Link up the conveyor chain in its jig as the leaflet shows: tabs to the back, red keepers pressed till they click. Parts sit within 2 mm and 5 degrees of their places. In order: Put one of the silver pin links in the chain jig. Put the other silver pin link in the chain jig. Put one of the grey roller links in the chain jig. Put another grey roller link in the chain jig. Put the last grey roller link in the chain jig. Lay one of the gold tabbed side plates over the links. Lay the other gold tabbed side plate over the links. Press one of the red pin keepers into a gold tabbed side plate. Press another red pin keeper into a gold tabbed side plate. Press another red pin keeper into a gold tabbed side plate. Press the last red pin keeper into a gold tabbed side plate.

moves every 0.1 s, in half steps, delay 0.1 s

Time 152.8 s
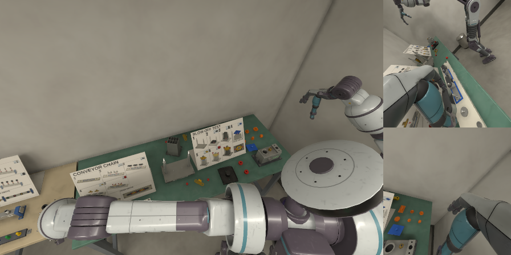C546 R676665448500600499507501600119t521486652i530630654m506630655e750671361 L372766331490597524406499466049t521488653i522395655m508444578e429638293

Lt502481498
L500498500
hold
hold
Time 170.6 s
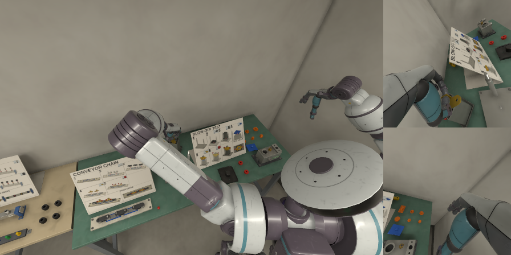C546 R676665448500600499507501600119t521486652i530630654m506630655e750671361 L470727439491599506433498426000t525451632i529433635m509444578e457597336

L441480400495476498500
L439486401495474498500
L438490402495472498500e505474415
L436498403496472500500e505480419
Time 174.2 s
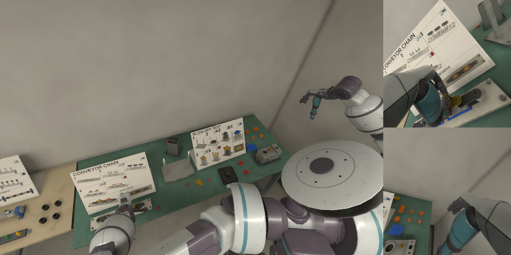C546 R676665448500600499507501600119t521486652i530630654m506630655e750671361 L406772346481598502543510411000t525452633i528434635m509444578e445639245

L499510503
L501512502
L500512500
L499510498
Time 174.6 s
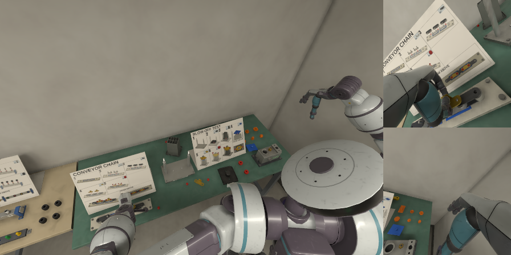C546 R676665448500600499507501600119t521486652i530630654m506630655e750671361 L406774347481598502544510411000t525452633i528434635m509444578e445640245

L500508500
hold
hold
hold
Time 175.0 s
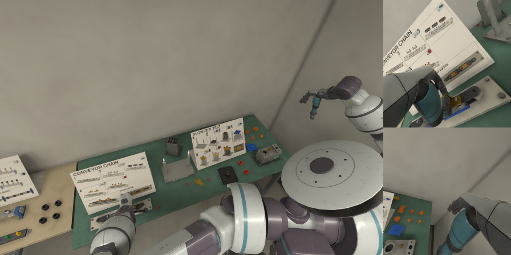C546 R676665448500600499507501600119t521486652i530630654m506630655e750671361 L406775346481598502544510411000t525452633i528434635m509444578e444642245

Lt501496499i501504498
Lt500499500i500501500
Lt500501500i500499500
hold
Lt500502500i500499500
Li500499500
Lt500505500i499495500
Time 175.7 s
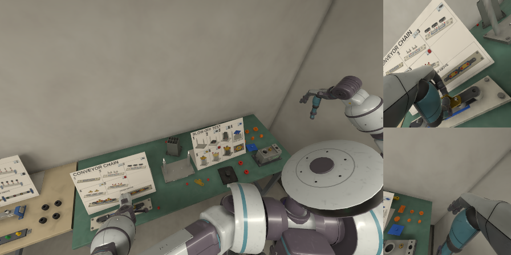C546 R676665448500600499507501600119t521486652i530630654m506630655e750671361 L406775346481598502544510411000t525454633i528432635m509444578e444642245

Lt500507500i499492500m500501506
Lt500505500m500501507
Lt500502500m500499509
Lm500500508
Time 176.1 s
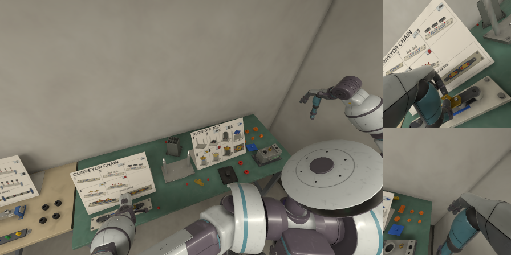C546 R676665448500600499507501600119t521486652i530630654m506630655e750671361 L406775346481598502544510411005t525460633i527425635m509446584e444642245

Lm500500507
L500496500m500501505
L500490500
L500480500
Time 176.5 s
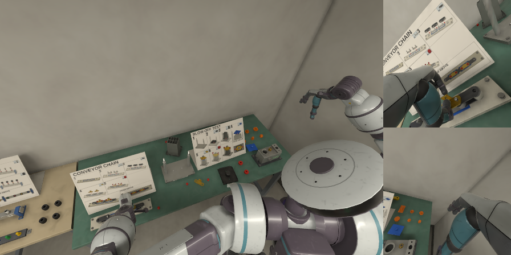C546 R676665448500600499507501600119t521486652i530630654m506630655e750671361 L406775347481598502544510411005t524460633i527424635m509446592e444641245

L502474499
L509468504500502500500
L527462515499506498500
L551462529498512497500t500501500i500499500
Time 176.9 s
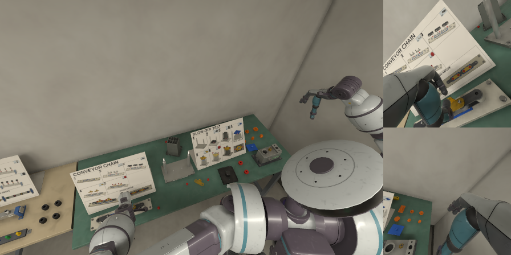C546 R676665448500600499507501600119t521486652i530630654m506630655e750671361 L406770347481598502543510410005t525460633i527424635m509446592e446637245

L577466546496518493500
L590474557495522491500
L596480561494524490500
L600488559494528490500
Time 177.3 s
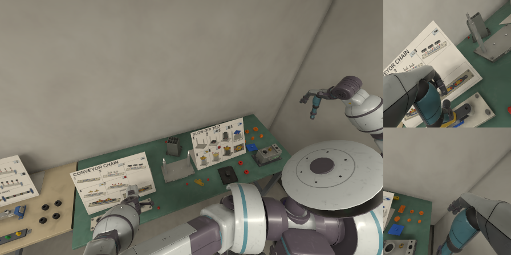C546 R676665448500600499507501600119t521486652i530630654m506630655e750671361 L422763357486599501531506405006t524460633i527423635m509446593e445625256

L600492556496528489500
L602496555495530487500
L600498551497530486500
L604504549497530483500
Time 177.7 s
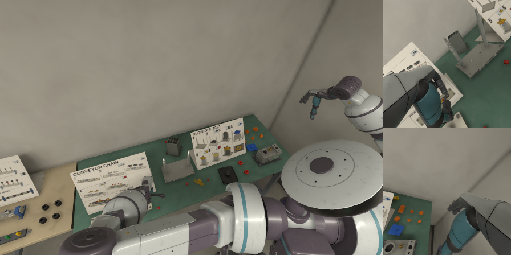C546 R676665448500600499507501600119t521486652i530630654m506630655e750671361 L440761367492600500515501401006t524461633i527423635m509446593e442621267

L601506549498528485500
L604510547497526483500
L603510545499526482500
L604512542499524482500
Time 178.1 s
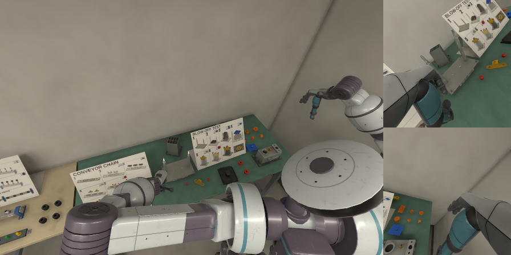C546 R676665448500600499507501600119t521486652i530630654m506630655e750671361 L462762376502600498495498400006t524461633i527423635m509446593e438621282

L606514541502524483500
L607516539502522483500
L604518538502520483500
L606520537502518483500
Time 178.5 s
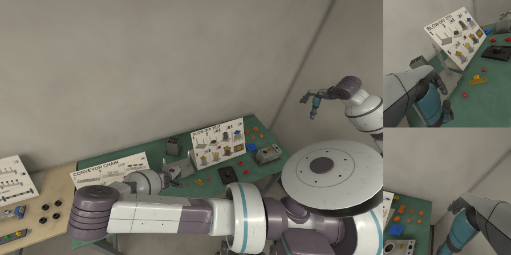C546 R676665448500600499507501600119t521486652i530630654m506630655e750671361 L486766386514599497476500403006t524461633i527423635m509446593e432629299

L606524537503516485500
L598524532504514486500e477574557
L581524525503512489500
L558524518502508492500
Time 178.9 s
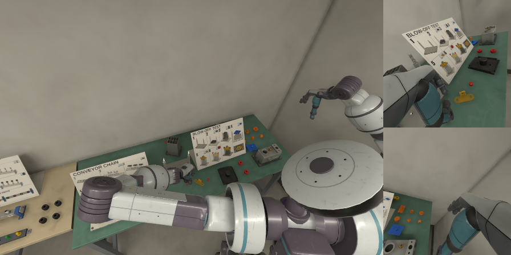C546 R676665448500600499507501600119t521486652i530630654m506630655e750671361 L505770392523597496467503406006t524461633i527423635m509446593e429640309

L534520511
L515514506
L504506503502500499500
hold
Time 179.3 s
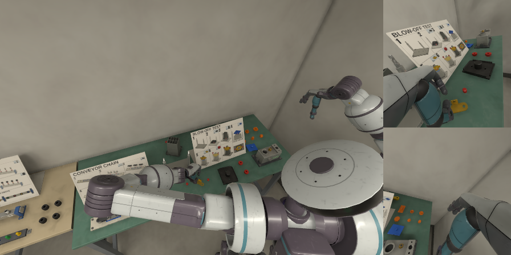C546 R676665448500600499507501600119t521486652i530630654m506630655e750671361 L514774395526597495464505407006t524461633i527423635m509446593e426650314

hold
hold
hold
L515516498
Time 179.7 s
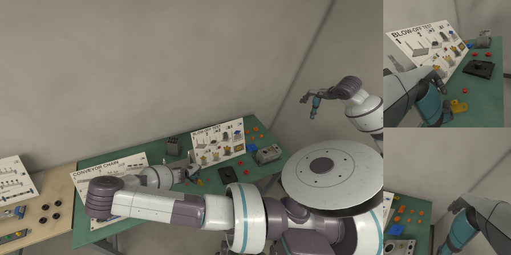C546 R676665448500600499507501600119t521486652i530630654m506630655e750671361 L514774395526596496463506407006t524461633i527423635m509446593e426650314

L529530498499498498500
L528538496
L512532500
L504530500
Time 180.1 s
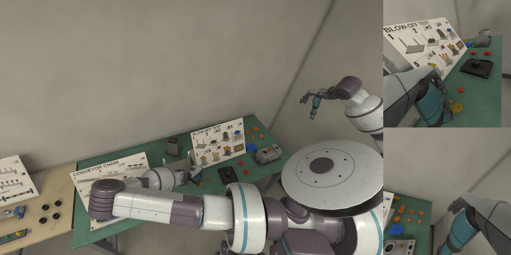C546 R676665448500600499507501600119t521486652i530630654m506630655e750671361 L518781394527596496464506407006t524461633i527423635m509446593e425659315

L502528499
L502522499
L501514502
hold
